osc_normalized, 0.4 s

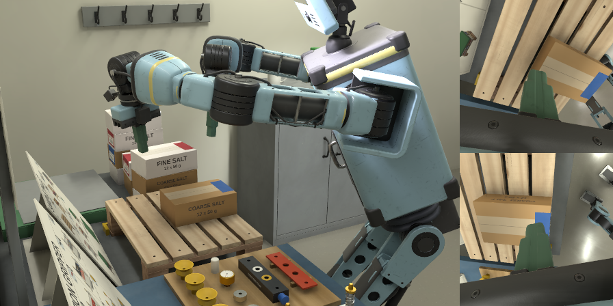R 448 47 1055, 10 11 -99, -71 -68 -15, 0. L 609 198 1057, -10 -10 -99, -71 -69 14, 0. Base. Camera 301 1437 1453, 7 -95 -31, -100 -7 -1

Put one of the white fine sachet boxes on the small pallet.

[0.212, -0.138, 0.036, 0.006, -0.018, 0.166, 1.00, 0.102, -0.027, 0.043, -0.004, 0.012, 0.153, 1.00, 0.000, 0.000, 0.000]
